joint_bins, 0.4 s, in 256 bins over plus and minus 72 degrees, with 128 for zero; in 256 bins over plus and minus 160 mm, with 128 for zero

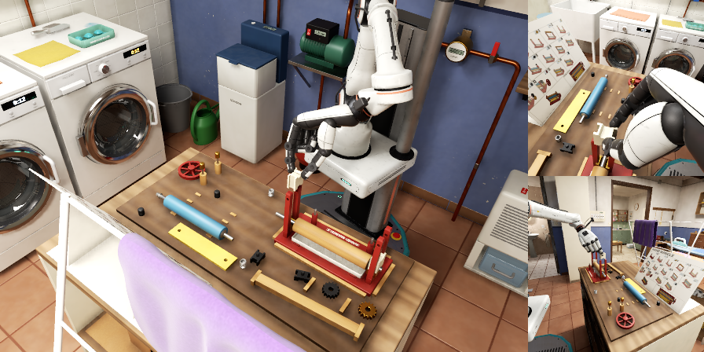R joints -44 2 99 -77 99 109, 559 218 241, 47 10 -88, 21 -98 1, 7, tips 21 47 176, 22 85 178, 9 64 89, -15 61 80, -31 60 72. Torso joints 385. Base. Camera 1182 786 909, -51 -57 -64, -76 65 2

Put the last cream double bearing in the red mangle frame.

127 128 130 127 128 132 0 128 128 128 128 128 128 128 128 128 128 128 128 128 128 128 128 128 128 128
